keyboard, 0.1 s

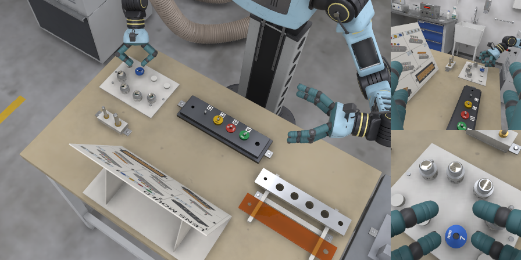R -194 1133 874, 0 74 -67, -100 0 1, 30, tips 19 -23 109, 19 23 109, -19 23 109, -19 -23 109. L 262 882 537, -95 13 28, 26 -14 96, 112, tips 19 66 131, 19 -66 131, -19 -66 131, -19 66 131. Base. Camera 1201, 0 87 49, 100 -1 0

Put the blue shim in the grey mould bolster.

R> f7
